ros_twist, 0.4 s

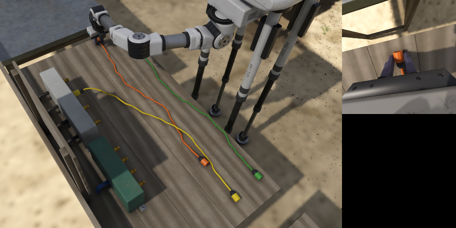R 579 -518 17, -1 -26 -96, -100 0 1, 27. Base. Camera 1081 673 1133, -39 -43 -82, -79 60 6

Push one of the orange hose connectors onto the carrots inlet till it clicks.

twist: {linear: {x: 0.003, y: 0.009, z: 0.012}, angular: {x: 0.00, y: 0.00, z: 0.04}}
gripper: {position: 0.000}
cmd_vel: {linear: {x: 0.000, y: 0.000}, angular: {z: 0.000}}
